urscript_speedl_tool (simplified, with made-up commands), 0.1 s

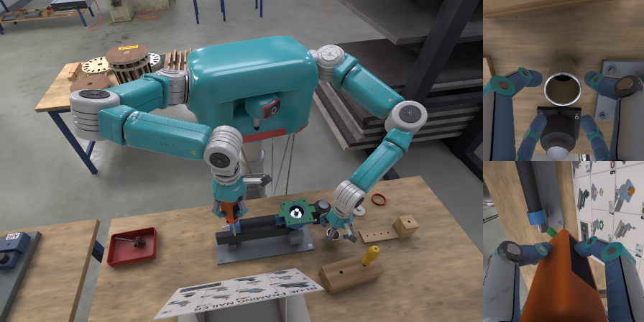R -55 576 377, -1 100 0, -71 -1 -70, 35, tips 0 -24 122, 24 0 122, 0 25 122, -24 0 122. L 291 865 455, 1 100 0, -60 1 -80, 62, tips 0 38 123, 38 0 123, 0 -38 123, -38 0 123. Base. Camera 962, -4 73 68, 100 5 0

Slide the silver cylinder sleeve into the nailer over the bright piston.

right: speedl(in_tool([0.000, 0.000, 0.000, 0.00, 0.00, 0.00]), a=5)
right: rq_move(215)
right: set_thumb([0.000, 0.000, 0.000])
right: set_index([0.000, 0.000, 0.000])
right: set_middle([0.000, 0.000, 0.000])
right: set_ring([0.000, 0.000, 0.000])
left: speedl(in_tool([0.000, 0.002, 0.017, 0.00, 0.00, 0.00]), a=5)
left: rq_move(130)
left: set_thumb([0.000, -0.010, 0.000])
left: set_index([-0.010, 0.000, 0.000])
left: set_middle([0.000, 0.000, 0.000])
left: set_ring([0.014, 0.000, 0.002])
set_base([0.000, 0.000, 0.00])
